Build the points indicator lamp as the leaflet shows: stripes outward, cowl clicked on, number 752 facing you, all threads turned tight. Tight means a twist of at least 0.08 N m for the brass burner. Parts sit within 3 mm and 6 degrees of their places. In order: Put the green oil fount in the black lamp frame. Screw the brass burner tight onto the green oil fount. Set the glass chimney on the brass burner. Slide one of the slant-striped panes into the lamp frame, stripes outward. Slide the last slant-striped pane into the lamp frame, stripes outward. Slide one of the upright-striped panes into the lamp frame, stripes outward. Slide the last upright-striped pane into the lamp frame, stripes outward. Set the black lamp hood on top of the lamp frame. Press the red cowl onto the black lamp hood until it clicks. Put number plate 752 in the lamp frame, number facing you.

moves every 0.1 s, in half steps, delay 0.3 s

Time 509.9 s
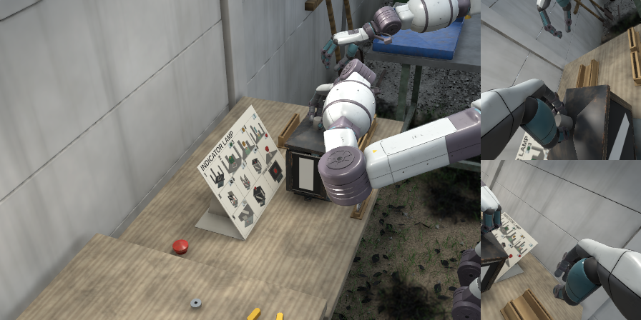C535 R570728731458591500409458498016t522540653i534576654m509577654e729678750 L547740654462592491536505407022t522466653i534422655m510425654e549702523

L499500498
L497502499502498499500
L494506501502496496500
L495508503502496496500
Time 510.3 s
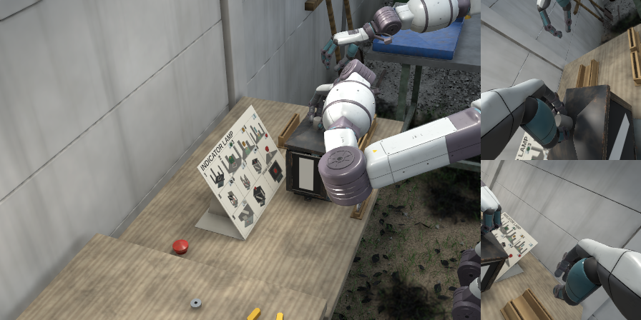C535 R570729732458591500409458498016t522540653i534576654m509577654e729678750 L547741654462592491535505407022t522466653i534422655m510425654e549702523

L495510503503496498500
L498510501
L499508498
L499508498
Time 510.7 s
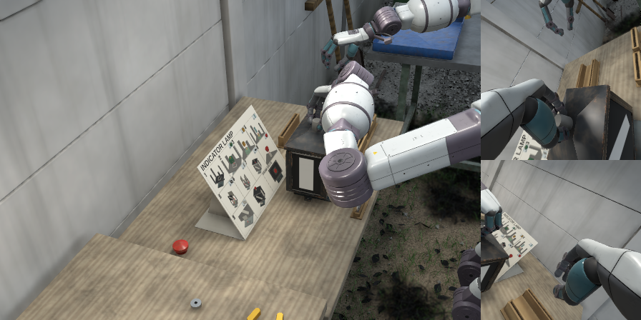C535 R570729732458591500409458498016t522540653i534576654m509577654e729678750 L546743655464593491538506408022t522466653i534422655m510425654e550704523

L500508500
L500510500
L501510502
hold
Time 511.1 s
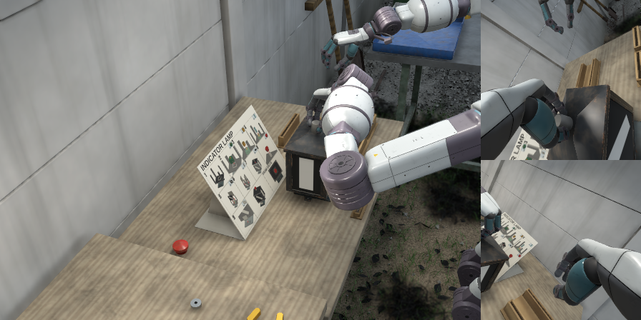C535 R570729732458591500409458498016t522540653i534576654m509577654e729678750 L545745654464593492539507408022t522466653i534422655m510425654e551705523

L502502499
hold
Lt504471491m499513495
L500498500
hold
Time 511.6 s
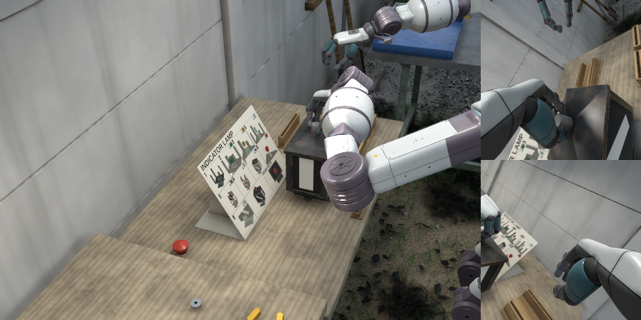C535 R570729732458591500409458498016t522540653i534576654m509577654e729678750 L545746655464593492539507408022t521466653i534422655m510425654e551706523

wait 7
L500500500t502483496i499509498m499507498
L500504500t500498500i500501500m500501500
Lt500501500i500499500m500499500
hold
Lt500500499i500499499m500499499
Lt500500499i500499500
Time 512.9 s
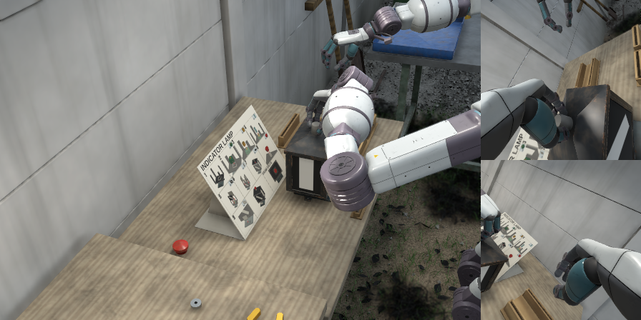C535 R570728732458591500409458498016t522540653i534576654m509577654e729678750 L545746655464593492538507408024t522467653i534422655m509424655e551706523

Lt500503500i500496500m500496500
Lt501504500i499495500m500495500
Li500497500m500497500
Lt500499500i500499500m500496500
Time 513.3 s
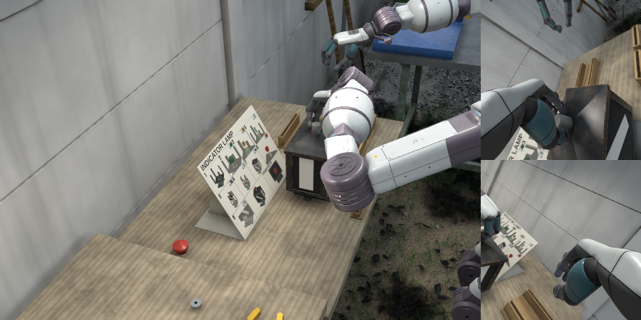C535 R570729732458591500409458498016t522540653i534576654m509577654e729678750 L545746655464593492539507408027t521469653i534420655m509423654e551706523

Lt500501500i500497500m500494500
Lt499499500
Lt499501500i500496500m500496500
Lt500501500m500497500
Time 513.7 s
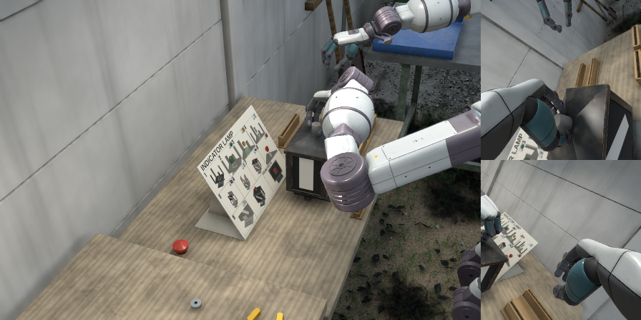C535 R570729732458591500409458498016t522540653i534576654m509577654e729678750 L545746655464593492538507408034t522471653i534416655m509417655e551706523

hold
hold
L500490500t500502500i500499500m500499500
L503470501
L495450496502498499500t500502500i500498500m500498500
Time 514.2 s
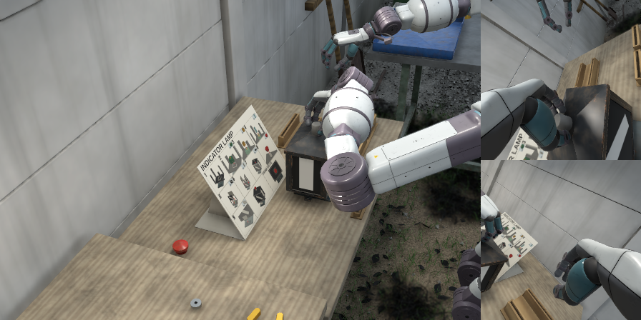C535 R570729732458591500409458498016t522540653i534576654m509577654e729678750 L545746655464593492538507408041t522472653i534412655m509411655e551706523

L477440488503496498500
L450452474504492500500t500502501i500498500m500498500
L421478461507488500500e502482448
L404504447510484501500t500502500i500498500m499498500e510494434
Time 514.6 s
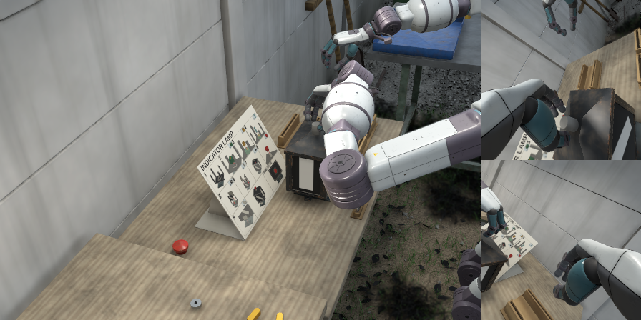C535 R570729732458591500409458498016t522540653i534576654m509577654e729678750 L544738654465593492540508409044t521474653i534410655m510409655e550703522

L398512437510484501500e515500426
L405516433510484501500t500502500i500498500m500498500e519502426
L409520428508484502500t500502500e521502430
L414520425508486502500t500503500i499498500m500498500e524502430
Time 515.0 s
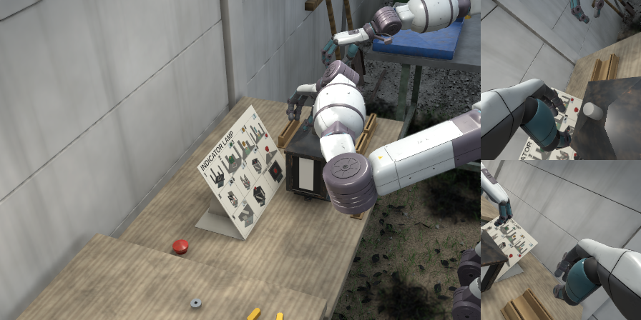C535 R570729732458591500409458498016t522540653i534576654m509577654e729678750 L526736644465594494548513413048t521476653i534408655m509407655e551701510

L418526420508486502500t500502500e526502429
L422526418506488503500t500502500i500498500m500498500
L426530414506488503500i500498500
L431530411505488501500t500502500i500498500m500498500
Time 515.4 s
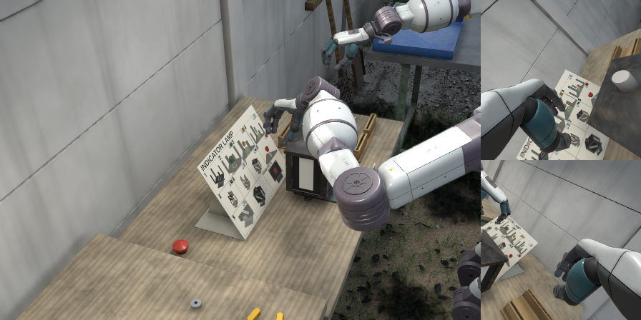C535 R570729732458591500409458498016t522540653i534576654m509577654e729678750 L508740629465594496557518420053t521479653i533406655m509405655e556701495

L436532408505488501500i500498500e531496435
L441534407504490502500t500502500i500498500m500498500e531490438
L444538405504490502500i500498500e533492441
L444540405503490501500t500502500i500498500m500498500e531494447
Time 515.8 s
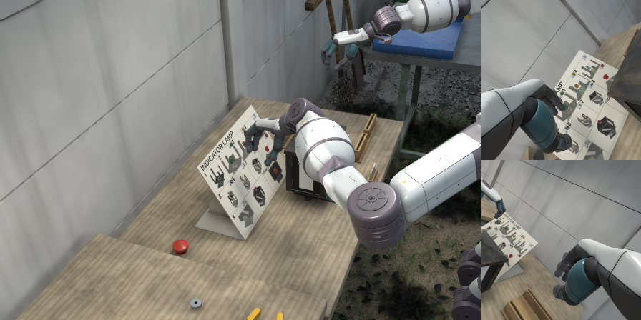C535 R570729732458591500409458498016t522540653i534576654m509577654e729678750 L494746610464593497563522426057t521480653i533404655m509403655e562701482

L442540409503490501500t500502500i500498500e527496456
L438546414503490498500t500503500i500498500m500498500e521498469
L428548422504488495500i500498500m500498500e513500483
L423552432503486494500t501502500i500498500m500498500
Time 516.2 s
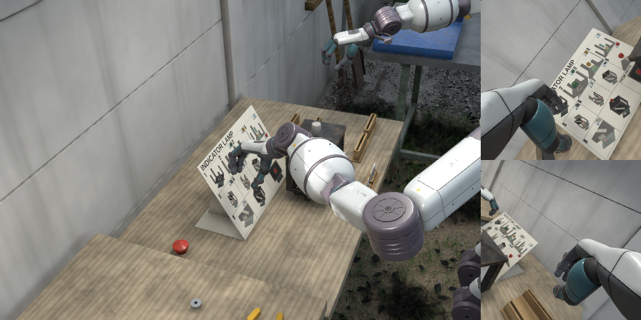C535 R570729732458591500409458498016t522540653i534576654m509577654e729678750 L482754591464593497568524431060t521482653i534401655m509401655e568699471

L417558442504486491500t501502500i500498500m500498500
L411560455505486488500t500502500i500498500m500498500
L405560468504486486500t500503500i500498500m500498500
L403562481504484484500i500498500m500498500
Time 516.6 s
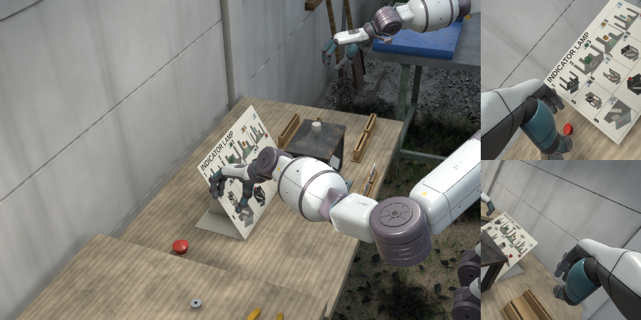C535 R570729732458591500409458498016t522540653i534576654m509577654e729678750 L467765576469595496575522438065t521485653i534399655m509399655e569701470

L400562492506484483500t500502500i500498500m500498500
L402560502508484482500e454518604
L405556512506484483500e453516618
L414550516507484484500e459518628
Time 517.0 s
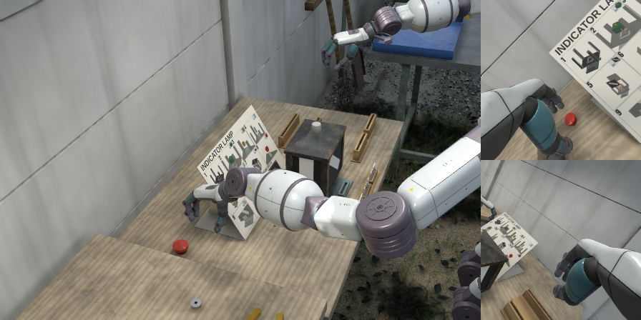C535 R570729732458591500409458498016t522540653i534576654m509577654e729678750 L447778571481598497584515447070t521487653i534397655m509397655e563705484

L431542520506486487500e468518623
L449526516504490491500
L475516512
hold
